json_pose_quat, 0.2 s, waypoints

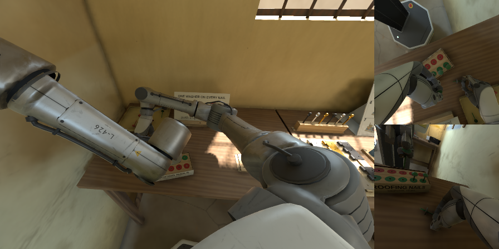R 583 -153 840, -20 -10 -97, -47 88 0, 0, tips 19 46 122, 19 58 123, 7 48 69, -11 46 62. L 455 -181 959, 83 -36 -42, 39 -16 91, 2, tips 17 -39 134, 25 -58 135, 9 -56 135, -11 -46 60. Base. Head -34 43. Camera 124 -49 1387, 60 -41 -68, -57 -82 0
{"right": {"position": [0.583, -0.153, 0.840], "rotation": [0.112, 0.241, -0.964, 0.026], "gripper": 0.000, "thumb": [0.019, 0.046, 0.122], "index": [0.019, 0.058, 0.123], "middle": [0.007, 0.048, 0.069], "ring": [-0.011, 0.046, 0.062]}, "left": {"position": [0.455, -0.181, 0.959], "rotation": [0.450, 0.705, 0.464, 0.292], "gripper": 0.002, "thumb": [0.017, -0.039, 0.134], "index": [0.025, -0.058, 0.135], "middle": [0.009, -0.056, 0.135], "ring": [-0.011, -0.046, 0.060]}, "base": [0.000, 0.000, 0.000], "head": [-0.601, 0.750]}

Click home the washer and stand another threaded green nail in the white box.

{"right": {"thumb": [0.018, 0.051, 0.120], "index": [0.019, 0.056, 0.123]}, "left": {"gripper": 0.000, "thumb": [0.020, -0.061, 0.125], "index": [0.023, -0.049, 0.132], "middle": [0.005, -0.042, 0.127], "ring": [-0.011, -0.047, 0.060]}}
